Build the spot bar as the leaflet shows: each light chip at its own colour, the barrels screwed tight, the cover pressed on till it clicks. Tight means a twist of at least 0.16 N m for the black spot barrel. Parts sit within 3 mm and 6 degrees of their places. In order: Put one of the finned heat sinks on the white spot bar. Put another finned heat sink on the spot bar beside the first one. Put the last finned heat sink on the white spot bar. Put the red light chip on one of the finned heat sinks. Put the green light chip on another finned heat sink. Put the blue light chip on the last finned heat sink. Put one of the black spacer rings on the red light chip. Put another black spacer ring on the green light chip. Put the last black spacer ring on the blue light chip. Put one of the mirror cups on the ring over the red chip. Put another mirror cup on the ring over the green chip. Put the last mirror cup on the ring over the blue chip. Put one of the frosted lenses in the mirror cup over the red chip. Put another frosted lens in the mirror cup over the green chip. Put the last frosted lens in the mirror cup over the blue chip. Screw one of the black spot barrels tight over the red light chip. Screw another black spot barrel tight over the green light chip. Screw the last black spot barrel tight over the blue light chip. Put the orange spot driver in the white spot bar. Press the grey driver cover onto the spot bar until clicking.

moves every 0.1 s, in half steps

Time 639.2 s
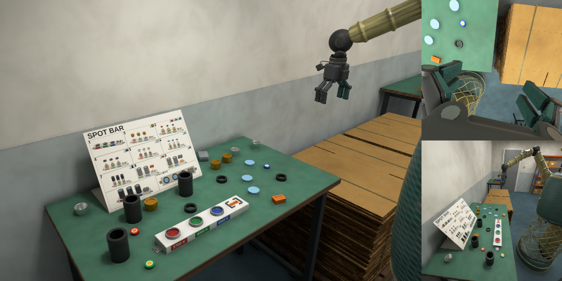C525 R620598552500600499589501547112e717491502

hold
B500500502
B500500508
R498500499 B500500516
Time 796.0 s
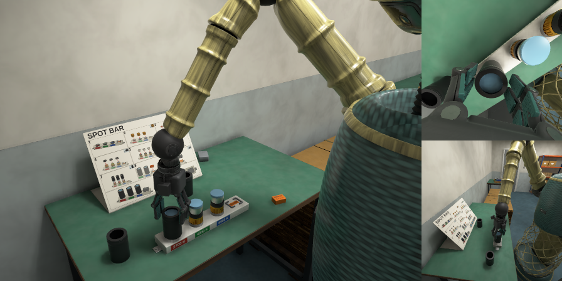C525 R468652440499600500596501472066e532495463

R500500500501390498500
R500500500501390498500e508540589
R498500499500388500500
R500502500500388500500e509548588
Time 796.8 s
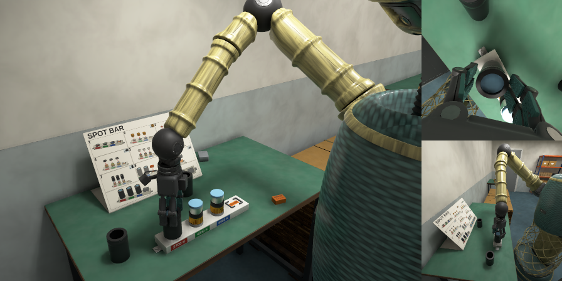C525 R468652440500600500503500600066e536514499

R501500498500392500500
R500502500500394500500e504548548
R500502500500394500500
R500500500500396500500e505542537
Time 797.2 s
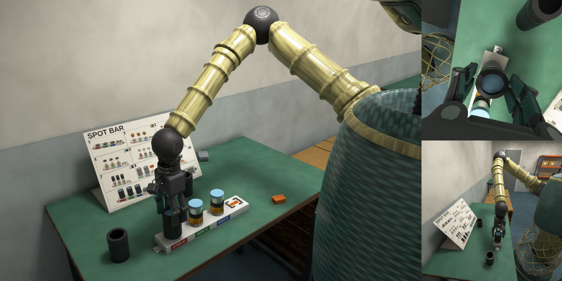C525 R468652440500600499435500576066e537524510

R501500498501396498500e504542534
R501500498501394498500
R500500500500396500500e502536526
R500500500500398500500
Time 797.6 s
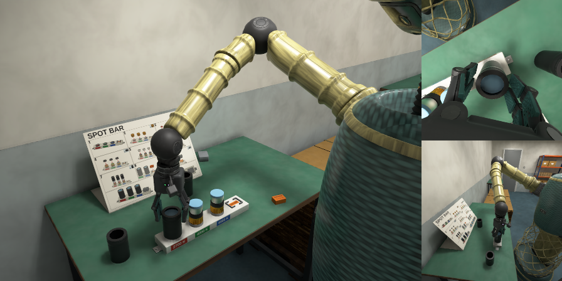C525 R468651440501600500400501496066e538533516

R500502500500400500500e503534521
R500500500500398500500
R501500498500398500500e502530518
R499500497500398500500e501530517
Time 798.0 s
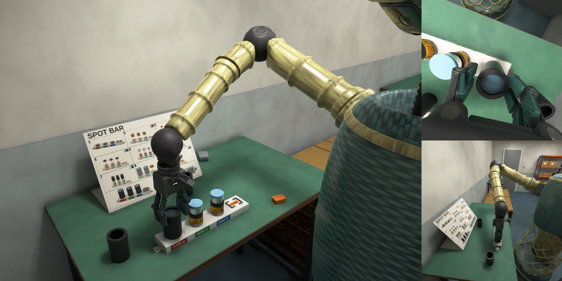C525 R468651441500600500432500427066e539540521

R498500499501398498500e500528514
R500500500501400498500
R501500498500398500500e503524514
R501500498500400500500
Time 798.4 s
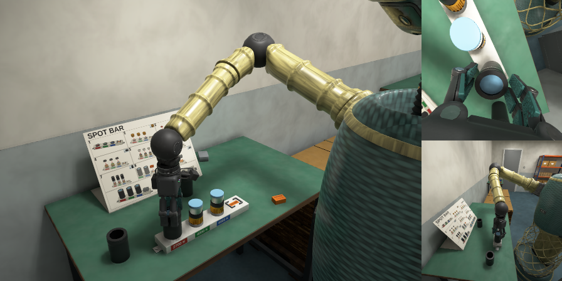C525 R468652440501600501503501400066e539545523

R500500500500410500500e502522511
R500500500500426500487
R500500500500456500500
R498498499500484500500
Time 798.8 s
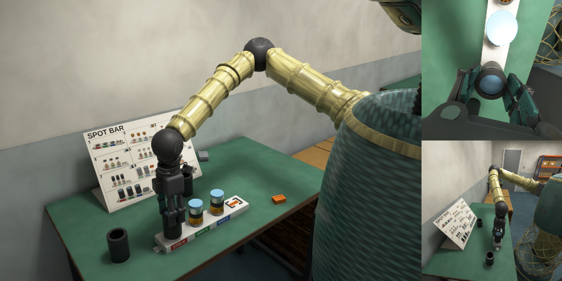C525 R468652441500600501554501416056e540548525

hold
R499500497500502500500
R501500498500524500500e500500500
R501500498500552500500
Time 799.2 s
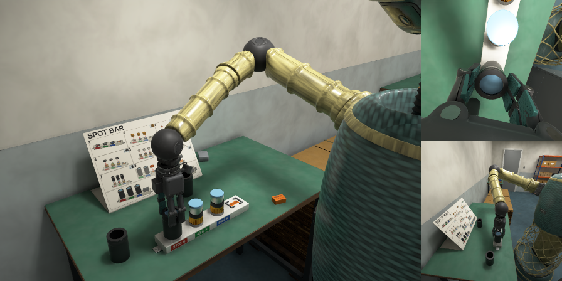C525 R468652441500600501549501413056e539548525

R501500498500576500500e501486496
R501500498500592500500
R501500498500600500500e498478489
R501500498500604500500
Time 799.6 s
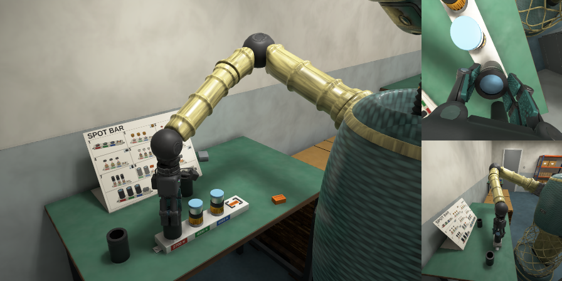C525 R468652440501600501494501400056e539544523

R501500498500602500500e499476487
R502500501500602500500
R502500501500600500500e501474488
R503500499500602500500e499474487
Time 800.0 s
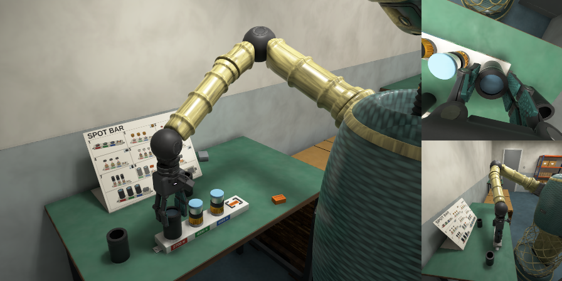C525 R468652440501600500419500441056e539539520

R503500499500602500500e498472482
R503500499500602500500
R503498499500602500500e498466477
R503498499500602500500e497468476
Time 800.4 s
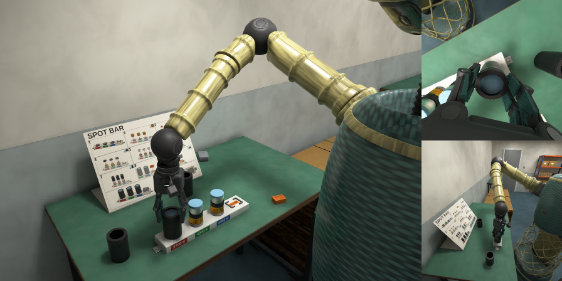C525 R468652440500600499400500505056e538532515

R503498499500602500500
R503498499500602500500e496460466
R503498499501604498500e496462466
R503498499500608500500
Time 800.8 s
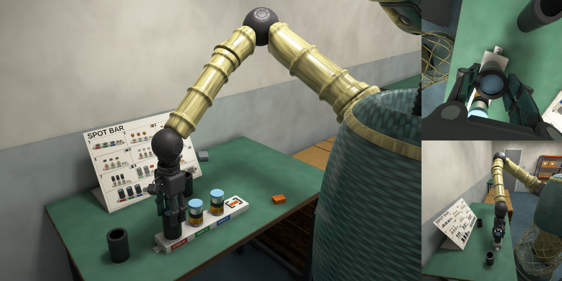C525 R468652440500600499441501581056e537524509

R503498499500608500500e494454455
R501498498500606500500
R501498498500610500500e492452444
R501498498500612500500
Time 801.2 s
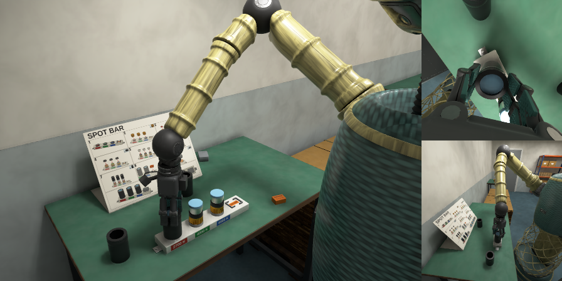C525 R468652440499600499520501598056e536513498

R501498498498612499500e492450430
R501498498500612500500e492452425
R501498498500612500500
R501498498500612500500
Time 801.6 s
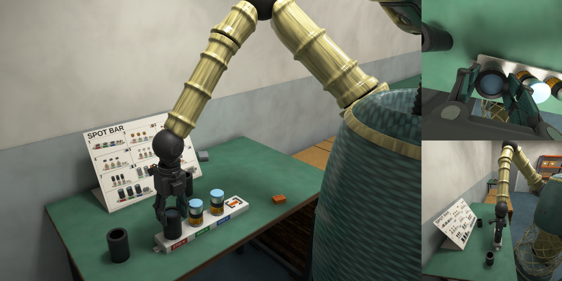C525 R468652440499600499588501548056e534503481

R501496498501610498500e490460410
R501496498501610498500
R500496500500612500500e492470411
R501496498500612500500
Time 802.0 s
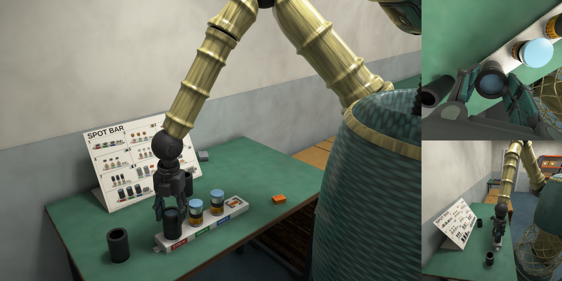C525 R468652440500600500594500465056e531495462

R501496498500612500500e493480413
R503496499503602499500
R503496499503584499500e494488415
R503496499502558501500
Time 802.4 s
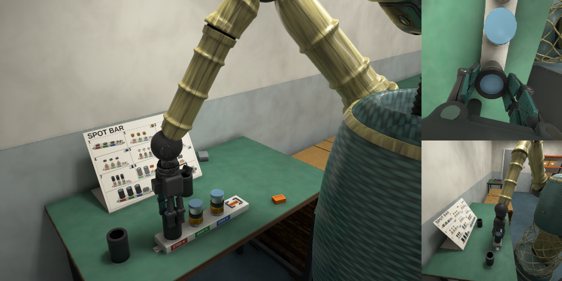C525 R468652440500600500543500410056e529492444

R501498498500526500500
hold
hold
hold
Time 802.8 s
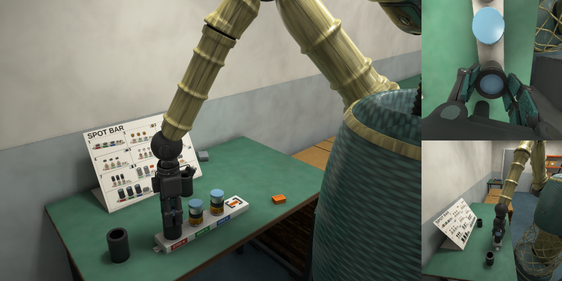C525 R468652440500600500532500405056e529492440

R501498498500498500511
hold
hold
hold
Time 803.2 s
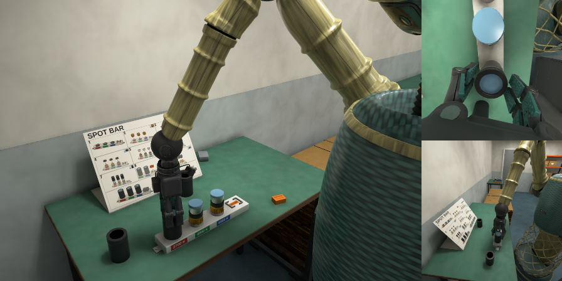C525 R468652440500600500532500405067e529491441

R500500500500498500500
R500500500500474500500
R500500500500446500500
R502500501500418500500
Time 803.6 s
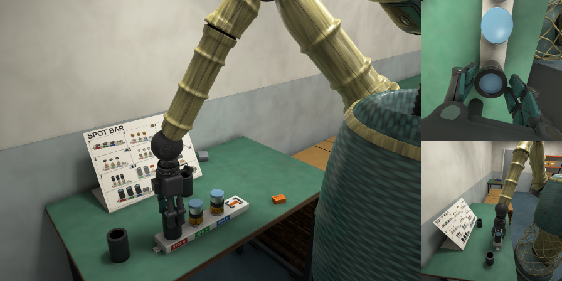C525 R468652440500600500551500414067e530492444

R500498500500398500500
R500500500500390500500e508514582
R500500500500390500500e508520589
R499500502501390498500e508526589
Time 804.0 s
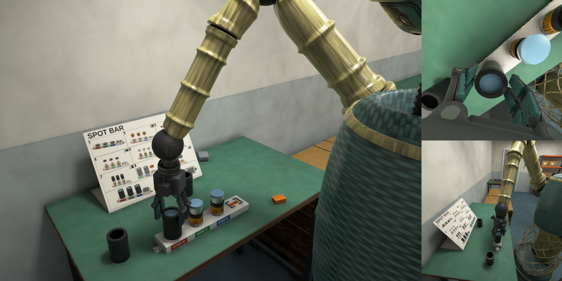C525 R468652440499600500598501479067e531495461

R498500499501390498500
R498500499500390500500e509536592
R500500500500390500500
R502502501500390500500e509546588
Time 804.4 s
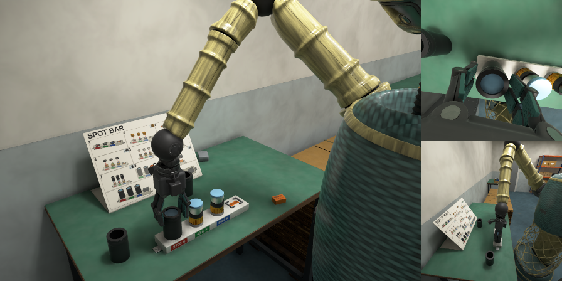C525 R468652440499600500586501551067e533502481

R501502498500388500500
R501500498500388500500e510552579
R501500498501390498500
R500500500501392498500e507552562
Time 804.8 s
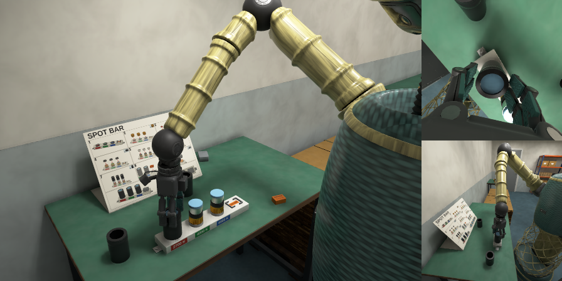C525 R468652440500600500507500600067e535513497

R498500499500392500500
R500500500500394500500e507548550
R501500498500394500500
R501500498500392500500e505544539
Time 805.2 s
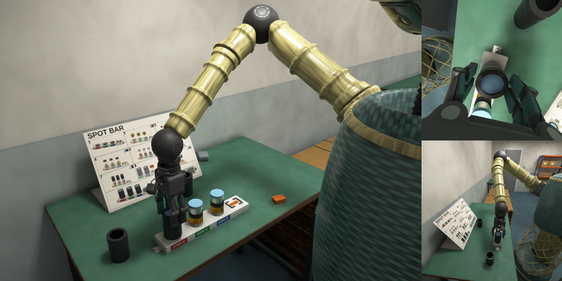C525 R468652440500600499431500573067e537524509

R500500500501394498500
R502502501501396498500e503540531
R501500498500398500500
R501500498500398500500e502536523
